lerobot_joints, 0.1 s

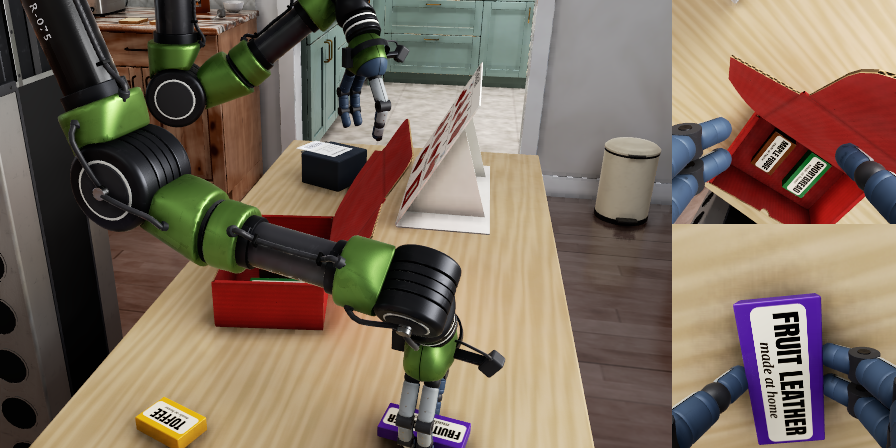R joints 9 13 70 40 -84 87, 548 -226 25, 0 0 -100, -18 -98 0, 45, tips 0 -31 145, 12 31 147, -12 31 147. L joints 16 -10 138 37 -106 132, 384 240 263, 0 1 -100, 64 -77 -1, 70, tips 0 44 145, 12 -43 147, -12 -43 147. Torso joints 719. Base. Camera 586 -920 600, -19 89 -41, 98 21 0
{"right_j1.pos": 9.4, "right_j2.pos": 13.3, "right_j3.pos": 70.3, "right_j4.pos": 40.4, "right_j5.pos": -84.2, "right_j6.pos": 86.7, "right_grip.pos": 36, "right_thumb_x.pos": 0.0, "right_thumb_y.pos": -30.8, "right_thumb_z.pos": 145.1, "right_index_x.pos": 11.5, "right_index_y.pos": 31.5, "right_index_z.pos": 146.6, "right_middle_x.pos": -11.5, "right_middle_y.pos": 31.4, "right_middle_z.pos": 146.7, "left_j1.pos": 15.7, "left_j2.pos": -9.7, "left_j3.pos": 137.9, "left_j4.pos": 37.2, "left_j5.pos": -105.5, "left_j6.pos": 131.7, "left_grip.pos": 56, "left_thumb_x.pos": 0.0, "left_thumb_y.pos": 44.1, "left_thumb_z.pos": 145.2, "left_index_x.pos": 11.5, "left_index_y.pos": -43.3, "left_index_z.pos": 146.5, "left_middle_x.pos": -11.5, "left_middle_y.pos": -43.4, "left_middle_z.pos": 146.5, "t1.pos": 719.2, "forward.pos": 0.0, "left.pos": 0.0, "turn_left.pos": 0.0}

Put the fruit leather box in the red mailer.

{"right_j1.pos": 9.3, "right_j2.pos": 12.1, "right_j3.pos": 79.2, "right_j4.pos": 40.1, "right_j5.pos": -90.2, "right_j6.pos": 91.7, "right_grip.pos": 24, "right_thumb_x.pos": 0.0, "right_thumb_y.pos": -22.4, "right_thumb_z.pos": 143.6, "right_index_x.pos": 11.5, "right_index_y.pos": 24.6, "right_index_z.pos": 145.5, "right_middle_x.pos": -11.5, "right_middle_y.pos": 23.7, "right_middle_z.pos": 145.5, "left_j1.pos": 15.7, "left_j2.pos": -9.8, "left_j3.pos": 137.9, "left_j4.pos": 37.2, "left_j5.pos": -105.5, "left_j6.pos": 131.7, "left_grip.pos": 57, "left_thumb_x.pos": 0.0, "left_thumb_y.pos": 44.9, "left_thumb_z.pos": 145.2, "left_index_x.pos": 11.5, "left_index_y.pos": -43.7, "left_index_z.pos": 146.6, "left_middle_x.pos": -11.5, "left_middle_y.pos": -43.7, "left_middle_z.pos": 146.5, "t1.pos": 719.3, "forward.pos": 0.0, "left.pos": 0.0, "turn_left.pos": 0.0}
